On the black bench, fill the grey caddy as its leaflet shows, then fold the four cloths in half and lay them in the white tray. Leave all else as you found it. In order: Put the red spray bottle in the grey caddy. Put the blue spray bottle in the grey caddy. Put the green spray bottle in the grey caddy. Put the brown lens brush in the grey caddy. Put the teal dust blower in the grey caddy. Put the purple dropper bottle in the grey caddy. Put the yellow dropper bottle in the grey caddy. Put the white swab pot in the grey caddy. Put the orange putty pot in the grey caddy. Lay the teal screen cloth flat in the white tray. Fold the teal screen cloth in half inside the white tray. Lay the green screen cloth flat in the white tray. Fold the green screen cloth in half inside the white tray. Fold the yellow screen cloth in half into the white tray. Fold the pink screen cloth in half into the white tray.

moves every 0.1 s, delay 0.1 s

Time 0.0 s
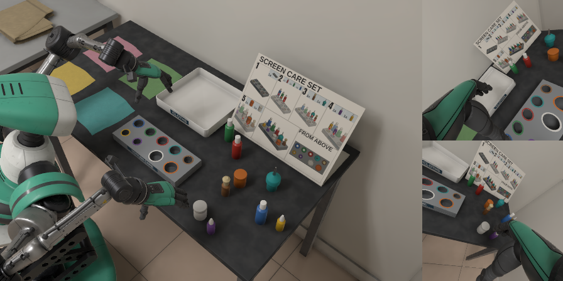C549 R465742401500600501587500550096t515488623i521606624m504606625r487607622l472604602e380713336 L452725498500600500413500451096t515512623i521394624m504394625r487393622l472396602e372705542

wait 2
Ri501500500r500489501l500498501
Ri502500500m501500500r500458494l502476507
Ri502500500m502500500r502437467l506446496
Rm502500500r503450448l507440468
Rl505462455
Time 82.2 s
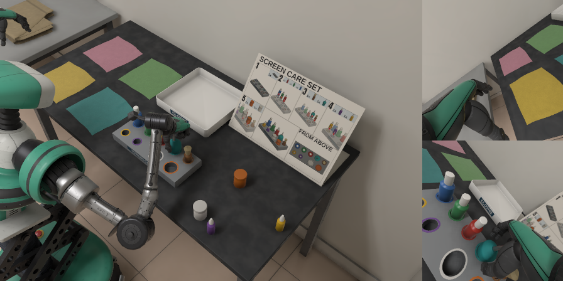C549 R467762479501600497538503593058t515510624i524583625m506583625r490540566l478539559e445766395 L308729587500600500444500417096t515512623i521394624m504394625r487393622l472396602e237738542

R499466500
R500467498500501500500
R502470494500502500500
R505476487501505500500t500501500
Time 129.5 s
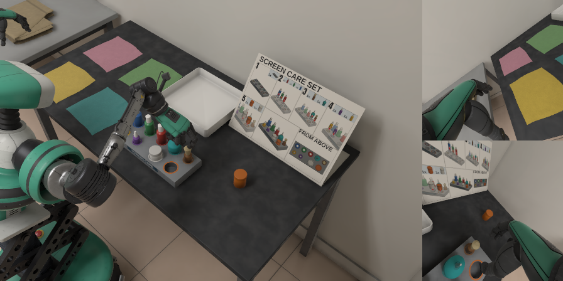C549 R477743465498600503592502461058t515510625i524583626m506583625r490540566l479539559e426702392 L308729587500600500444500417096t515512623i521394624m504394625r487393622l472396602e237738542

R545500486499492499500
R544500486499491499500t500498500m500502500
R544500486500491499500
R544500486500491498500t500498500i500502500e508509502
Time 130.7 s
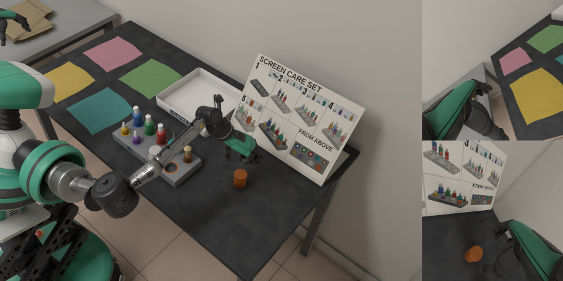C549 R524749449499600500600501491065t515507625i524587626m506587625r490540566l479539559e438716393 L308729587500600500444500417096t515512623i521394624m504394625r487393622l472396602e238738542

R500524500
R500524500
R500519500e499502497
R500513500
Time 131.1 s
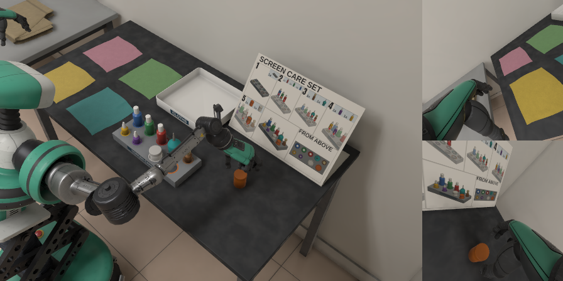C549 R524758450500600500600500491065t515507625i524587626m506587625r490540566l479539559e439720391 L308729587500600500444500417096t515512623i521394624m504394625r487393622l472396602e238738542

R500506500
R500503500
hold
hold
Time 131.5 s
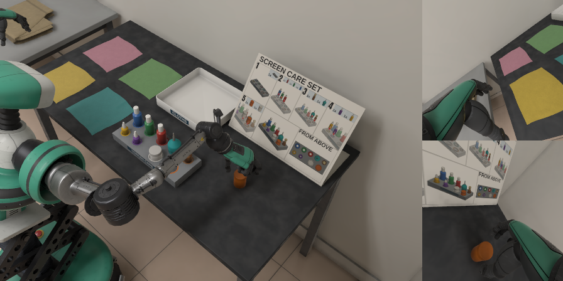C549 R524763450500600500600500491065t515507625i524587626m506587625r490540566l479539559e439720391 L308729587500600500444500417096t515512623i521394624m504394625r487393622l472396602e237738542

R500502500i500499500m500499500
R500506500t500503500i499498500m500498500
R500510500t500501500
R500513500i500499500
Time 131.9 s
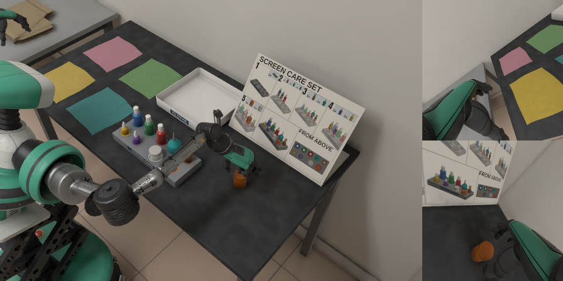C549 R524765450500600500600500491064t515507625i524586626m506586625r490540566l479539559e439720390 L308729587500600500444500417096t515512623i521394624m504394625r487393622l472396602e237738542

R500513500t500505500i500497500m500496500r500500499l500500499
R500511500t500503500i500496500r500499500l500500501
R500509500t500503500r500500501
R500506500t500502500m500498500r500500501l501500500
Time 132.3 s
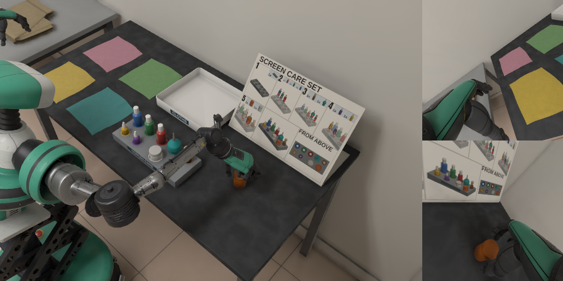C549 R524770450500600500600500491056t515511625i524583626m506582625r490540565l479539559e439721390 L308729587500600500444500417096t515512623i521394624m504394625r487393622l472396602e237738542

R500503500t500508499i500497499m500496499r500501498l500501498
Rt500500499i500499500m500499500r500500499l500500499
Rt500498500i500501500m500501500r500500501l500500501
Rt500503500i500495500m500496500r500500501
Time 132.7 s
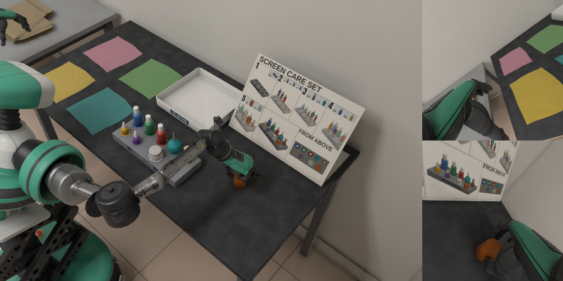C549 R524772450500600500600500491048t515516624i523580625m506579625r490541565l479539558e439722390 L308729587500600500444500417096t515512623i521394624m504394625r487393622l472396602e237738542

Rt500505500i500495500m500495500
Ri500495500
Rt500504500i500495500m500496500
Rt500504500i500495500m500496500
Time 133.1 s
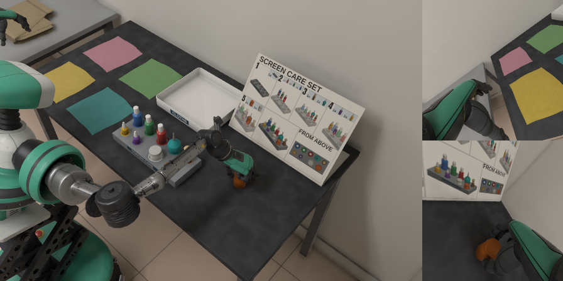C549 R524772450500600500600500491043t515518624i523576625m506575625r490540566l479539560e439722390 L308729587500600500444500417096t515512623i521394624m504394625r487393622l472396602e237738542

Ri500495500m500496500
Rt500499500i501500500m500496500
Rt500502500i500499500m500499500
Rt500508499i500496499m500498499r500500499l500500498
Rt501515498i499493499m500496499r500500497
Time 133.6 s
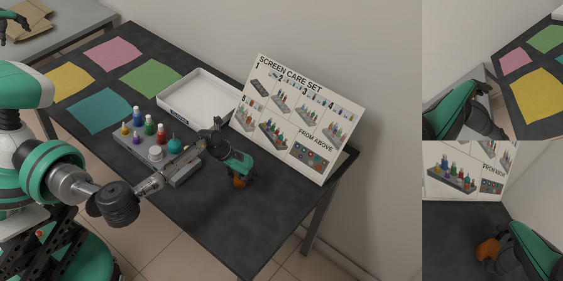C549 R524771450500600500600500491038t515518624i524572625m506571625r490540566l479539560e439722390 L308729587500600500444500417096t515512623i521394624m504394625r487393622l472396602e237738542

Rt501515497m500495498l501500497
Rt501515497i499492498m500493498r500500497
Ri499491498r500500497l501501497
Rr500500497
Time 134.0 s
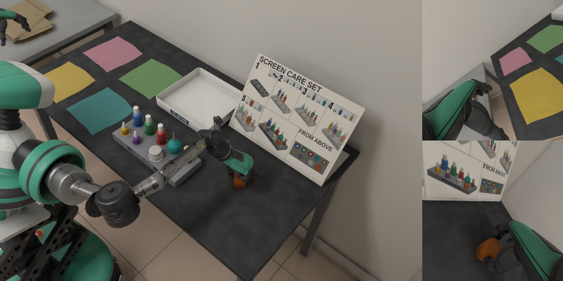C549 R524771450500600500600500491035t515521624i524571626m506572625r490540563l479539557e439722390 L308729587500600500444500417096t515512623i521394624m504394625r487393622l472396602e237738542

Rr500500497l500500498
R500497500r500500497l500500498
R499491500
R499484500t502515497r500501498l500501498
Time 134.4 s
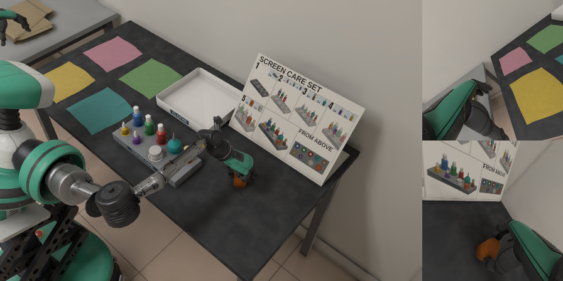C549 R524771450500600500600500491035t515521624i524571625m506571625r491540559l479540554e439722390 L308729587500600500444500417096t515512623i521394624m504394625r487393622l472396602e237738542

R499477500
R499472500
R500471499r499501499l500501499
R497474499
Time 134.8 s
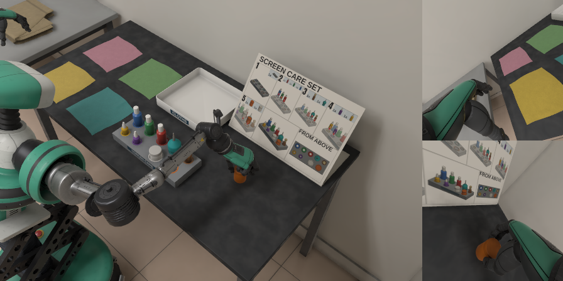C549 R524762450500600500600500491035t515521624i524571625m506571625r491541557l479541552e439720391 L308729587500600500444500417096t515512623i521394624m504394625r487393622l472396602e237738542

R493477500
R484482500500502500500r500501499
R472489500500504500500e485488490
R462495499500505500500e480487486
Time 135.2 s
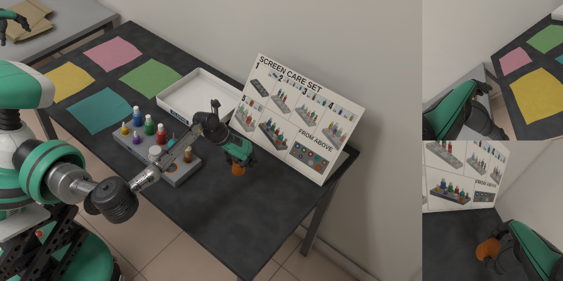C549 R521753450500600500599500490035t515521624i524571625m506571625r490542557l478542551e437717390 L308729587500600500444500417096t515512623i521394624m504394625r487393622l472396602e237738542

R457498499500506500500e479488485
R455500499500506500500
R455500500500506501500
R456500501500505501500
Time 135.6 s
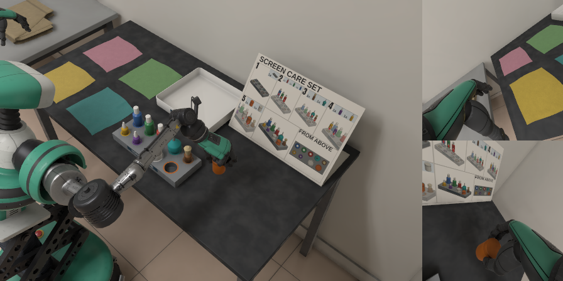C549 R506752450501600500599499483035t515521624i524571625m506571625r490543556l478542551e428712384 L308729587500600500444500417096t515512623i521394624m504394625r487393622l472396602e237738542

R456500502500505501500
R456500506500505501500
R457500512
R459500518
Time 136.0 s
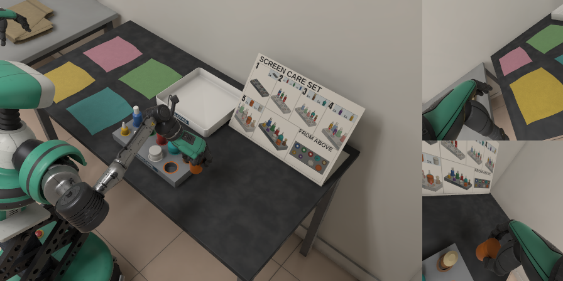C549 R485752451501600500597499475035t515521624i524571625m506571625r490543556l478542551e421709380 L308729587500600500444500417096t515512623i521394624m504394625r487393622l472396602e237738542

R459501521
R465504519e502492508
R476508514
R487513508
